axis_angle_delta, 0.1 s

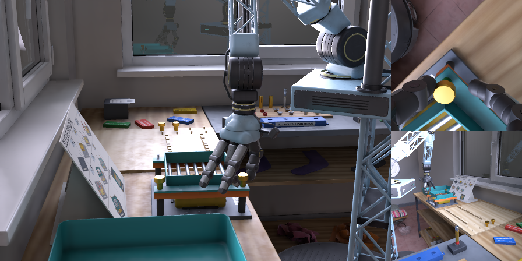R 213 569 123, 0 -1 -100, 28 96 -1, 40, tips 0 -39 177, 30 124 157, 0 25 178, -30 125 157. Base. Camera -199 1828 627, 38 -88 -28, -92 -40 0

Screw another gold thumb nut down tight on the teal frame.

position: -1.5 -1.9 -0.1; rotation: 0.89 -0.27 -0.37 0.6; gripper: 3.0; thumb: 0.0 1.3 -0.2; middle: 0.0 0.1 0.0; ring: 0.0 0.0 0.0
base: 0.0 0.0 0.1
